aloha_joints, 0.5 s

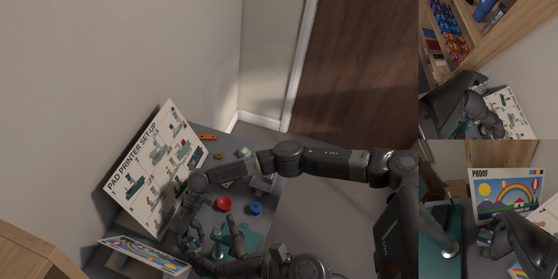R joints 70 19 -69 43 111 -60 -26, 602 -65 833, -36 39 -85, 73 68 0, 32, tips 15 14 124, 15 79 126, 6 44 74, -10 40 66, -22 39 60. L joints 92 36 -66 126 -143 90 -13, 512 49 1199, 65 -72 -23, -65 -69 32, 96, tips 15 12 123, 21 -106 124, 4 -106 125, -13 -107 122, -28 -104 102. Torso joints 278. Base. Camera 447 338 1903, 13 -62 -77, -99 -16 -3
[1.613, 0.632, -1.156, 2.200, -2.489, 1.571, -0.233, 1.00, 0.015, 0.012, 0.123, 0.021, -0.106, 0.124, 0.004, -0.106, 0.125, -0.013, -0.107, 0.122, -0.028, -0.104, 0.102, 1.220, 0.339, -1.211, 0.757, 1.938, -1.055, -0.454, 0.34, 0.015, 0.014, 0.124, 0.015, 0.079, 0.126, 0.006, 0.044, 0.074, -0.010, 0.040, 0.066, -0.022, 0.039, 0.060, 0.278, 0.000, 0.000, 0.000]

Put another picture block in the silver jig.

[1.613, 0.632, -1.156, 2.201, -2.489, 1.571, -0.233, 1.00, 0.015, 0.012, 0.123, 0.021, -0.106, 0.124, 0.004, -0.106, 0.125, -0.013, -0.107, 0.122, -0.028, -0.104, 0.102, 1.220, 0.338, -1.211, 0.757, 1.938, -1.056, -0.454, 0.22, 0.015, 0.022, 0.124, 0.015, 0.070, 0.126, 0.006, 0.044, 0.074, -0.010, 0.040, 0.066, -0.021, 0.040, 0.059, 0.278, 0.000, 0.000, 0.000]
